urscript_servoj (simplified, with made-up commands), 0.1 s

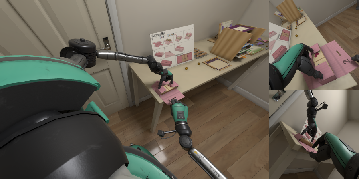R joints 39 25 -85 96 -71 -38 109, 450 127 20, 63 48 -60, 45 41 80, 6, tips 15 32 124, 16 62 125, 6 44 75, -9 40 66, -22 39 60. L joints 86 62 -102 94 84 -32 17, 549 234 43, -7 -17 -98, -94 35 1, 65, tips 15 7 124, 15 -101 125, 6 -44 74, -10 -40 66, -22 -39 60. Torso joints 264. Base. Head 45 45. Camera 102 57 515, 43 50 -75, 70 -71 -7
right: servoj([0.6745, 0.4447, -1.4788, 1.6812, -1.2419, -0.6578, 1.9038])
right: rq_move(239)
right: set_thumb([0.015, 0.032, 0.124])
right: set_index([0.016, 0.062, 0.125])
right: set_middle([0.006, 0.044, 0.075])
right: set_ring([-0.009, 0.040, 0.066])
right: set_little([-0.022, 0.039, 0.060])
left: servoj([1.4947, 1.0828, -1.7721, 1.6479, 1.4575, -0.5561, 0.3026])
left: rq_move(83)
left: set_thumb([0.015, 0.007, 0.124])
left: set_index([0.015, -0.101, 0.125])
left: set_middle([0.006, -0.044, 0.074])
left: set_ring([-0.010, -0.040, 0.066])
left: set_little([-0.022, -0.039, 0.060])
set_torso([0.264])
set_base([0.000, 0.000, 0.0000])
set_head([0.7804, 0.7818])

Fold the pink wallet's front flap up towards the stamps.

right: servoj([0.6768, 0.4219, -1.4902, 1.6316, -1.2944, -0.6446, 1.9360])
right: rq_move(238)
right: set_thumb([0.015, 0.031, 0.124])
right: set_index([0.015, 0.062, 0.126])
right: set_ring([-0.009, 0.040, 0.067])
right: set_little([-0.021, 0.039, 0.060])
left: servoj([1.4938, 1.0830, -1.7725, 1.6481, 1.4562, -0.5538, 0.3038])
left: rq_move(84)
left: set_little([-0.021, -0.039, 0.060])
set_base([0.000, 0.000, -0.0004])
set_head([0.7782, 0.7811])
